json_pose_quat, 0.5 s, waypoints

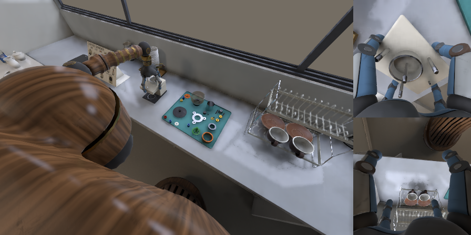R 365 -467 1303, 0 0 -100, 61 79 0, 195, tips 0 -110 179, 109 0 179, 0 109 179, -109 0 179. L 627 670 1003, 1 0 -100, 4 -100 0, 129, tips 0 80 180, 102 1 181, -1 -69 179, -94 3 179. Base. Camera 94 45 1655, 47 33 -82, 57 -82 0
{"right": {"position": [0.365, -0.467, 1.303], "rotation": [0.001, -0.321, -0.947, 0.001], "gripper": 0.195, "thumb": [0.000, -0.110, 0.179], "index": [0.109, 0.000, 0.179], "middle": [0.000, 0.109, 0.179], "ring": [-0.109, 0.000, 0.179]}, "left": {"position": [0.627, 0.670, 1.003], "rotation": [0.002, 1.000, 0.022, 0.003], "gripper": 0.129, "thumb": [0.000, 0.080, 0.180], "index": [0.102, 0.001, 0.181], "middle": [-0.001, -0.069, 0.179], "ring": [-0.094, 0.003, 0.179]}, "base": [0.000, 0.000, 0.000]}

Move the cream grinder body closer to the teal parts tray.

{"left": {"position": [0.628, 0.668, 1.013], "rotation": [0.001, 1.000, 0.026, 0.016], "gripper": 0.114, "thumb": [0.000, 0.050, 0.176], "index": [0.040, 0.000, 0.182], "middle": [0.000, -0.017, 0.161], "ring": [-0.032, 0.000, 0.173]}, "base": [0.000, 0.000, -0.001]}
